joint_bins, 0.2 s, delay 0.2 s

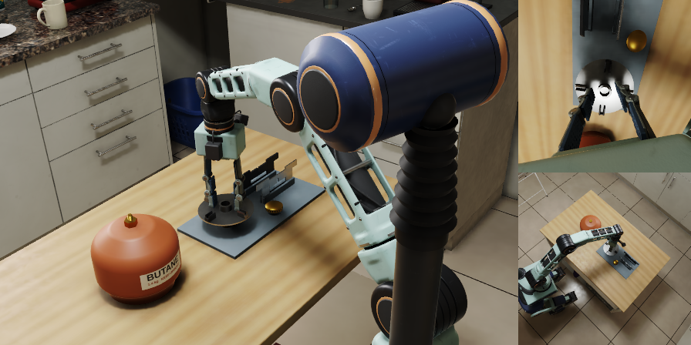R joints -4 41 -8 71 6 69 -133, 627 -15 78, 0 0 -100, -79 -62 0, 48. Torso joints 227. Base. Camera -485 600 894, 73 -46 -51, -56 -83 -4

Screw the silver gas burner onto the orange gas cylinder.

128 128 128 128 128 128 128 14 128 128 128 128
